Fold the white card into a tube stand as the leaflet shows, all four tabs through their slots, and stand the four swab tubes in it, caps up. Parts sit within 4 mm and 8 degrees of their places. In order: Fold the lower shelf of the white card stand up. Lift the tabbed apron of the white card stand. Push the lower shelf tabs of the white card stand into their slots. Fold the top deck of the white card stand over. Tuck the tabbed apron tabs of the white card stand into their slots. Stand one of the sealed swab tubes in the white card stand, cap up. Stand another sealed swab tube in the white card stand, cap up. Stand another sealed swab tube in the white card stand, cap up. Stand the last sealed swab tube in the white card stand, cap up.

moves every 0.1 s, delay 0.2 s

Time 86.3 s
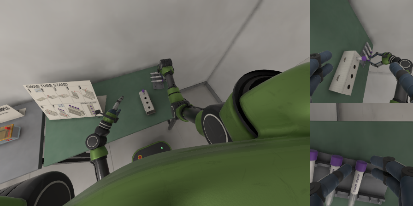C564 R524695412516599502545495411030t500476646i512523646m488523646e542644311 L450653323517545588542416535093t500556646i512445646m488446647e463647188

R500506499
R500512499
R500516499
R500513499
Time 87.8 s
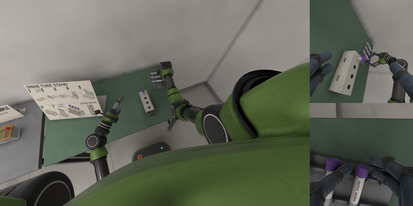C564 R524701412516599502545495411029t500476646i512522646m488523646e542644311 L450653323517545588542416535093t500556646i512445646m488446647e463647188

R500491499t500504500i500496500m500496500
R500485499500500498500t500503500m500496500
R498476499501500489500t500502499i500500501m500499500
R494468498503500479500t500507497i500496499m500495498
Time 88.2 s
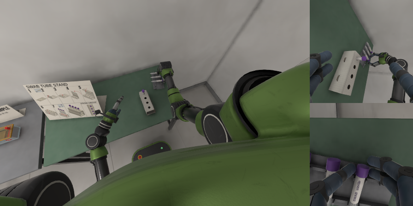C564 R524701412516599502545495411018t500483646i512518646m488518646e542644311 L450653323517545588542416535093t500556646i512445646m488446647e463647188

R490463493507496475500t500512495i500492497m500491497
R487462487511490476500t500512495m500490496
R486465480515482481500t500509497i500494498
R485469475517477486500t500507498i500498500m500488496
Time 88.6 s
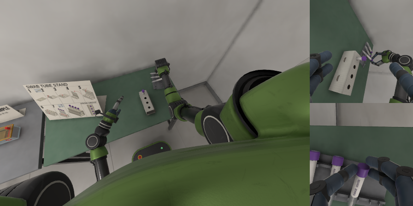C564 R522692411532594505545490411012t500486644i512514645m488517646e538643310 L450653323517545588542416535093t500556646i512445646m488446647e463647187

R485472473518474490500t500505498m500488496
R485474472518472492500t500505498i500501500m500490497
R485474472518472492500t500504499i500502500m500492497
R485474472519472492500t500503500i500503501m500492498
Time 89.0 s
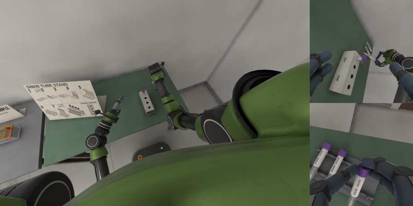C564 R518681405545584531562495422008t500488644i512509644m488518647e538650297 L450653323517545588542416535093t500556646i512445646m488446647e463647188

R485474473519472493500t500502500
R486475473518471493500t500503499m500491497
R486475473518471493500m500493498
R486475472519472493500t500503499m500494498
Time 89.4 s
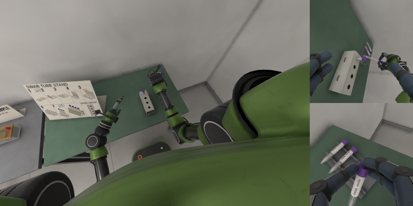C564 R513672397537570561584503446010t500487645i512511645m488517647e545655279 L450653324517545588542416535093t500556646i512445646m488446647e463647188

R485477472519472493500t500502500i500502501
R485478471519472493500m500495499
R485481470519472492500
R484483469519472492500t500502499m500496499
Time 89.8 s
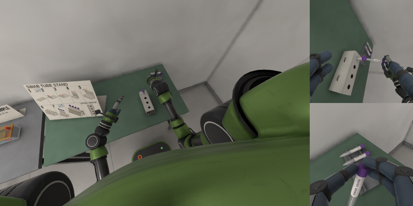C564 R508665390521556581596504473011t500486645i512511645m488517647e553656264 L450653324517545588542416535093t500556646i512445646m488446647e463647188

R483486468519472492500t500501500i500502501
R481488468519472493500m500497499
R480490467519472493500
R479493465519471493500t500501499i500501500m500498499
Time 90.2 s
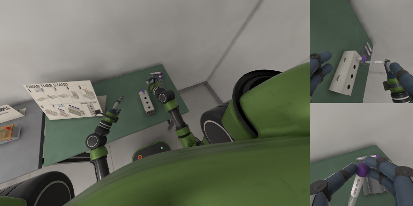C564 R502658381497536593600497505012t500486646i512513646m488517647e558654252 L450653324517545588542416535093t500556646i512445646m488446647e463647188

R479494464519471493500i500501500
R478494464519471493500
R478494465519471493500
R479497466518472493500t500503499i500499499m500496499
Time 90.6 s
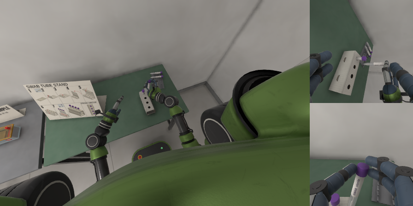C564 R494655368465516592591483537014t500485646i512515646m488517647e561652243 L450653324517545588542416535093t500556646i512445646m488446647e463647188

R483505474514478495500t500504499i500498499m500495499
R489513483509486496500
R494513491505492498500t500504499
hold
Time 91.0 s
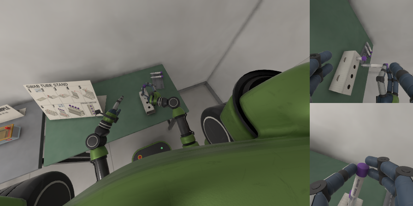C564 R487654357439502579575467558013t500485645i512514646m488517647e560652241 L450653324517545588542416535093t500556646i512445646m488446647e463647188

Rt500503499m500496499
Rt500502499
Rt500501500i500501501m500497499
hold
